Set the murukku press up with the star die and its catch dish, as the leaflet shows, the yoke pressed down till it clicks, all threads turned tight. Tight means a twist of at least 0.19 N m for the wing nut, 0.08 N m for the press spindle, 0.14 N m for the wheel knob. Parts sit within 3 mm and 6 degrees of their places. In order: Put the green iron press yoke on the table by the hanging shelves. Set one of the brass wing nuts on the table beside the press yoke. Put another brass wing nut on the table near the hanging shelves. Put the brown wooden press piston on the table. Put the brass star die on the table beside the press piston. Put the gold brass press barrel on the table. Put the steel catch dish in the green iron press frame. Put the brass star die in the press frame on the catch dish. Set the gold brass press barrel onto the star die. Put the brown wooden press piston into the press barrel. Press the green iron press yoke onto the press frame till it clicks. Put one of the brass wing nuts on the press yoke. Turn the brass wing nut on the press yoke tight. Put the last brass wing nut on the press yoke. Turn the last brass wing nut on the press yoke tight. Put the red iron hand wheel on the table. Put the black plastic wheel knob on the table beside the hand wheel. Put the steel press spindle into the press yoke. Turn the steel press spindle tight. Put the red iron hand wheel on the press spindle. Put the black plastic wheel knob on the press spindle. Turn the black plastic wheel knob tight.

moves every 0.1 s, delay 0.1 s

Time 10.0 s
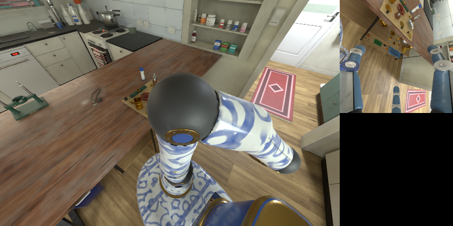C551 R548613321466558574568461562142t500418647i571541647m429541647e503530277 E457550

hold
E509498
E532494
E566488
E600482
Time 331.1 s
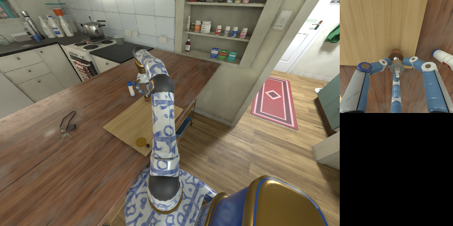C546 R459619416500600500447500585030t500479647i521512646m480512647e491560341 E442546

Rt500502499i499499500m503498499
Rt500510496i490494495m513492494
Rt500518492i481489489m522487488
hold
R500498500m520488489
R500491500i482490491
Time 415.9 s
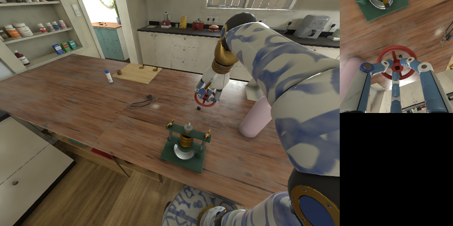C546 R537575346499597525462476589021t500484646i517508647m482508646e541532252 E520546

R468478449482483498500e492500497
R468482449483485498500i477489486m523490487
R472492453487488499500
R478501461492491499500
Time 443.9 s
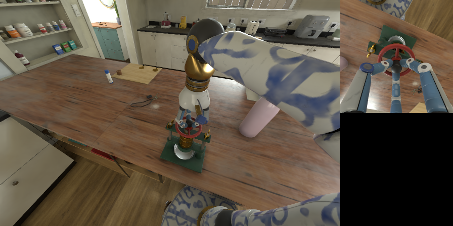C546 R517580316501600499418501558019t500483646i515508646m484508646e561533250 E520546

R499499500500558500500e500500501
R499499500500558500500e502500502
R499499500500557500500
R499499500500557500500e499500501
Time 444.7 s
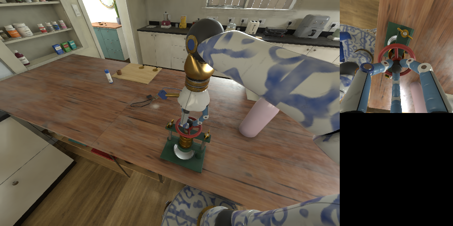C546 R517580316501600499566500575019t500483646i515509646m484508646e560533250 E520546

R500499500500557500500e499500500
R500499500500556500500t500512494i486492492m515491492
R500499501500547500500t500503499i495497498m504497498
R500499500500537500500t500499500i500501500m499500500
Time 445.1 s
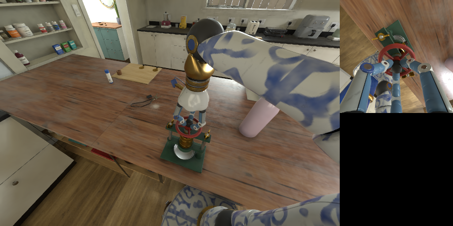C546 R517580316500600499600500504019t500483646i515509646m484509646e560533250 E520546

R500500500500521500500t500499500i501501500m499500500
R500500500t500498500i501501500m499500500
Rt500498500i501501500m498500500
Rt500495500i503502500m496502500
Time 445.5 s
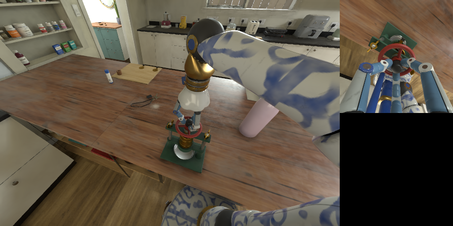C546 R517580316500600499595500469024t500481646i517510646m482510647e559532249 E520546

Ri504502500
R500500500500495500500m498502500
R500500500500488500500m500501500
R500499500500473500500t500499500
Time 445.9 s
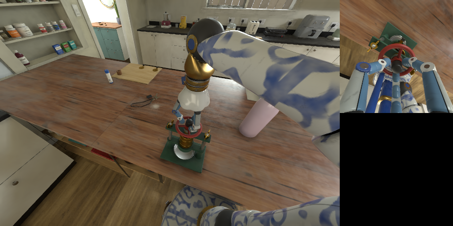C546 R517580316500600499596500472032t500477647i520512646m478512647e559533249 E520546

R500499500500455500500
R500500500500444500500
R500500499500442500500
R501500499500442501500
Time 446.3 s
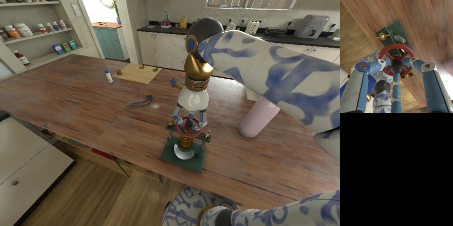C546 R517579316501600499596500528033t500476647i521512647m479512647e562533252 E520546

R501500500500442501500
R501500500500442500500
R500499500500442500500
R501500500500442501500
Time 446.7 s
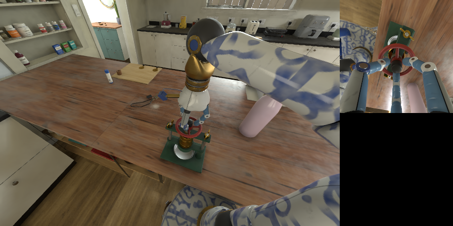C546 R517579316501600499533500594033t500476647i521512647m479512647e572538261 E520546

R501500500500442501500
R501500500500442500500e516515528
R500500500500441500500e508509518
R500500500500441500500e503505509
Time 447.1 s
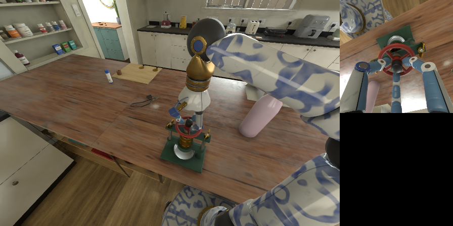C546 R517580316500600500451501587033t500476647i521512647m479512647e579543272 E520546

R500499499500441500500e501502503
R500499500500442501500e499499499
R500500500500442501500e499498497
R500500499500442500500e500500501
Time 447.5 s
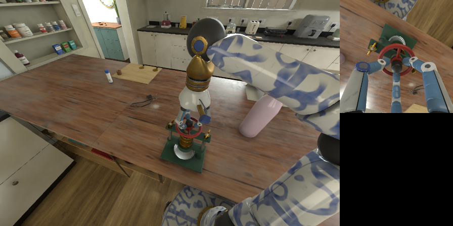C546 R517579316500600499405501530033t500476647i521512647m479512647e579544273 E520546

R500500499500442500500e500501502
R500500500500442501500e500500500
R500500500500442501500e499499498
R500500500501442501500e499500500
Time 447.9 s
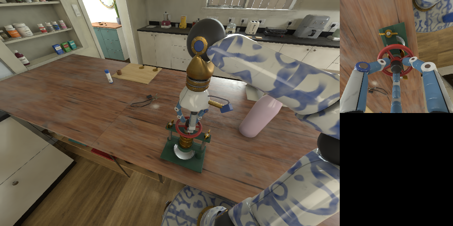C546 R517580316500600499414500449033t500476647i521512647m479512647e579544273 E520546

R500500500501441500500e501501502
R500499500501441500500e500500501
R500499500500442501500t500501500i499499500m501499500e500500501
R500500500500452501500t500505500i496498500m505497500e500501500
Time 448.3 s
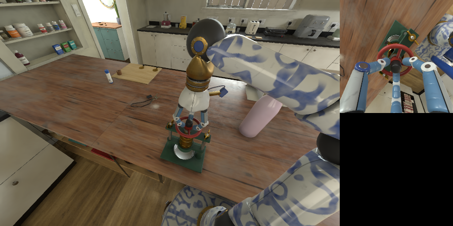C546 R517580316501600499481500402033t500476647i521512647m479512647e579544273 E520546

R500500500500467500500e500500500
R500500500500482500500t500505500i496498500m505497500
Rt500501500i496497500m505497500
Rt500499500i496497500m503499500
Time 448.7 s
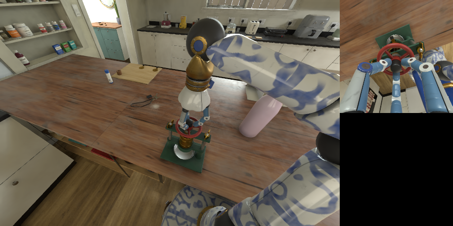C546 R517580316501600499533499405025t500479647i518510647m483510647e580544274 E520546

Rt500499500i496497500m501500499
Rt500504499i497499499m505498498
R500500500500509500500t500512495i487493493m515492492
R500500500500521500500t500517492i481489487m522488487
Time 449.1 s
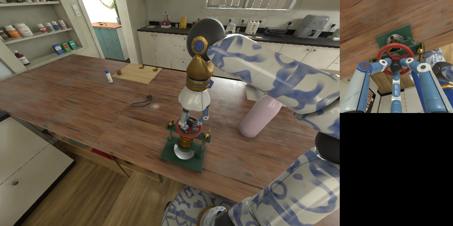C546 R517580316501600499533499406023t500479647i515508647m483509647e580545274 E520546

R500500500500536500500i481489488
R500499500500549499500i480491488e482483470
R499499500500556499500t500516492i478491487m521486486
R499499500500558499500t500518491i476491485m523484484
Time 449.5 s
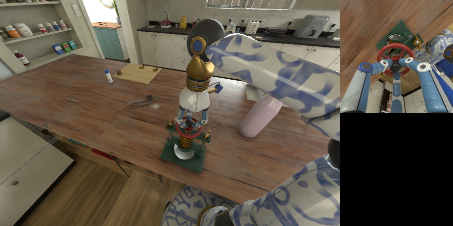C546 R517580316500600499486499401019t500482646i515506646m486510646e576540266 E520546

R500499501500559500500t500520489i473489482m525483482e478488475
R500499501500558499500i472489482m525482482
R500499501500558499500
R500499501500557499500i472490482e483495486
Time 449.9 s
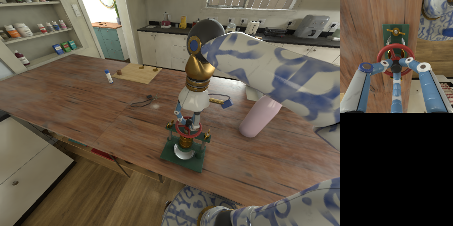C546 R517580316500600499416500445018t500482646i515506646m486510646e567535255 E520546

R500499501500558500500
R500499501500558500500
R500499501500558500500
R500499501500558499500i472491482m524481482e498499499
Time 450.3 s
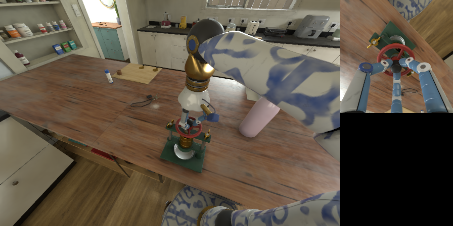C546 R517580316500600499403500526018t500482646i516506646m486510646e561533251 E520546

R500499501500559499500
R501499500500558500500e501500501
R501499500500559500500e503501502
R501499500500558500500i472492483
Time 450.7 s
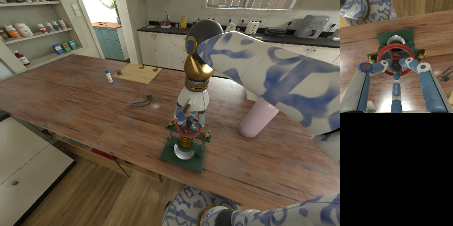C546 R517580316501600500455501589018t500482646i515507646m486509646e561533250 E520546

R501499500500559500500e499500500
R501499500500559500500e502500501
R501499500499558500500e502500502
R500499499500558500500t501516492i475495486m520483485
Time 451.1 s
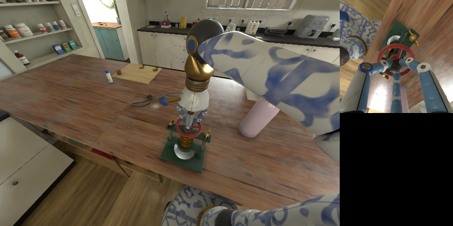C546 R517580316501600500538500593018t500482646i515506646m486509646e561533250 E520546

R500499499500551500500t501515493i475498488m518482487e499500499
R500499500500544500500t501517492i471499485m519479484e502501501
R500499500500528500500t501518491i468499483m520475482
R501499500500512500500t501519490i466501481m518472481
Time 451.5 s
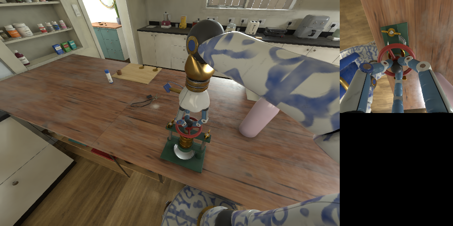C546 R517580316501600499590500543019t500483646i517502646m490514646e561533250 E520546

Rt501519490i466502482m517470482
Rt501519490m516470482
Rt501517491i468499483m517473482
Rt500508497i485499494m509488494
Rt500499500i500500501m500501500
Ri500501500m499500500
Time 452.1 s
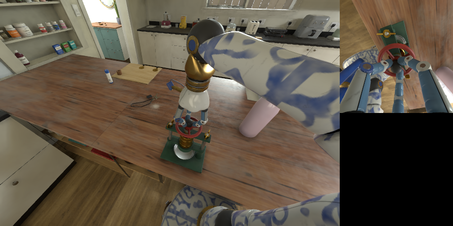C546 R517580316500600499594500535020t500482646i518501646m492515646e561533250 E520546

Rt500499500i500503500m498500500
Rt500499499i501503499m497500499
Rt500497500i502504500m496501500
Rt500492500i506508500m488501501
Rt500492500i504508500m489499501
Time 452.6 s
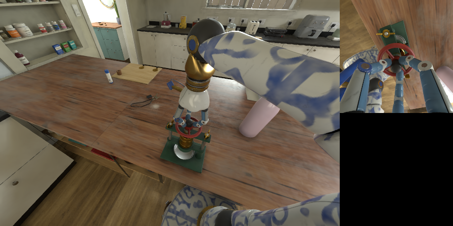C546 R517580316500600499594500534026t500479646i520504646m488516645e561533250 E520546

Rt500496500i502507500m492498500
Rm496498500
R500492500m498498500
R500482500
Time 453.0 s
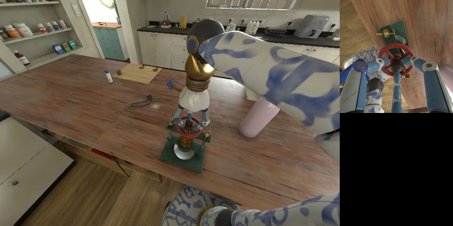C546 R517580316501600499594500534038t500472646i524512646m478515646e561533250 E520546

R500476499
R500474499
R500481500
hold
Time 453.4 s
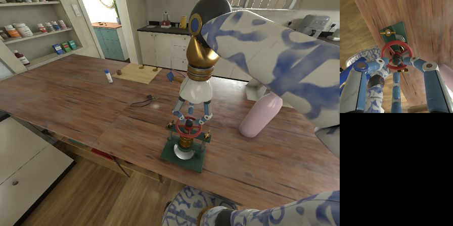C546 R517569316500600500594500534038t500472646i524513646m477513646e558532251 E520546

hold
R500500500
R500499500
hold
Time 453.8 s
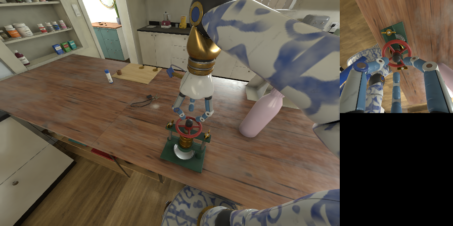C546 R517569316500600499594500534038t500472646i524513646m477513646e557532251 E520546

hold
R504488503503501500500t500498500i502502500m498501500
R509477507506503501500t500493500i507505500m493504500
R522475514510506502500t500487500i511507500m488507500
R534480521513508502500t500484500i514509500m485508500
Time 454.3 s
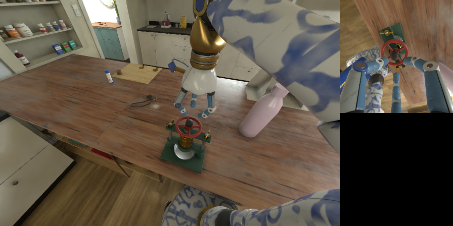C546 R520562318500600505595499531047t500468646i527516646m473516646e559533251 E520546

R544485526514510501500t500483500i516509500m484509500e521504492
R546490527514510501500t500487500i513507500m488507500e519504491
R539493523510507501500
R529496517506504500500
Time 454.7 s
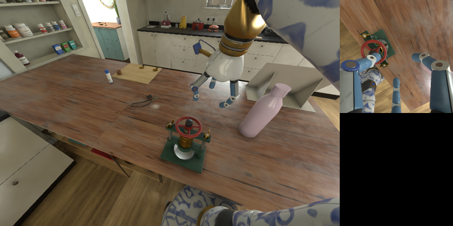C546 R535557328499598522598497519082t500450646i542524646m458524646e565534249 E520546

R515498510m498501500
hold
hold
hold
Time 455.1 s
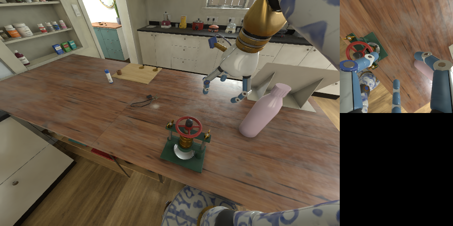C546 R543556332499596527599496515090t500447646i546526646m454526646e567534248 E520546

hold
hold
hold
hold
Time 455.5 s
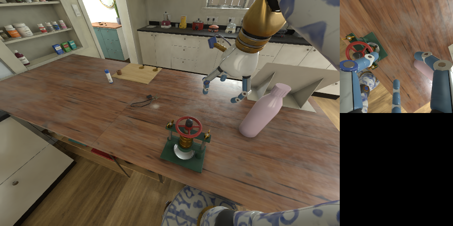C546 R543556332500596527599496515090t500447646i546526646m454526646e567534248 E520546

hold
hold
hold
hold
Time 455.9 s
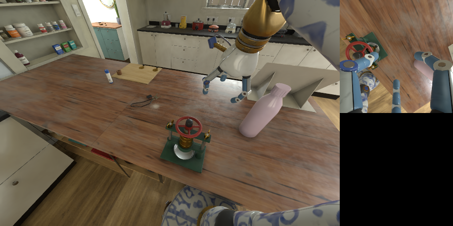C546 R543556332500596527599496515090t500447646i546526646m454526646e567534248 E520546

done
